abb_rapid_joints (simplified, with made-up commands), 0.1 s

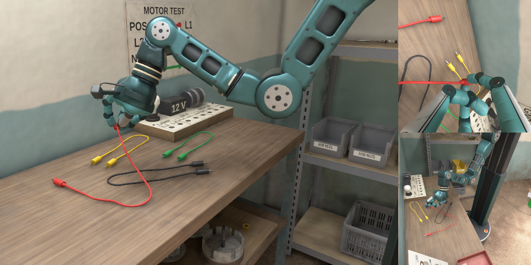R joints -3 20 101 21 -101 67, 591 25 107, 60 -23 -77, 25 -86 45, 21, tips 0 29 104, 12 7 149, -11 7 149. Torso joints 735. Base. Camera 206 673 359, 26 -90 -34, -96 -28 1
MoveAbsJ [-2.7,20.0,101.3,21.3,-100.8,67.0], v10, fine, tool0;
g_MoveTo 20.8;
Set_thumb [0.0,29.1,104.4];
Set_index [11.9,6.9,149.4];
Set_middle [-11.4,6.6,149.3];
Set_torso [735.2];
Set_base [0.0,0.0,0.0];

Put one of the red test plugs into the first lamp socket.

MoveAbsJ [1.1,17.5,106.0,25.9,-99.1,72.3], v200, fine, tool0;
g_MoveTo 5.9;
Set_index [-5.9,-4.0,136.8];
Set_middle [6.4,-4.3,136.5];
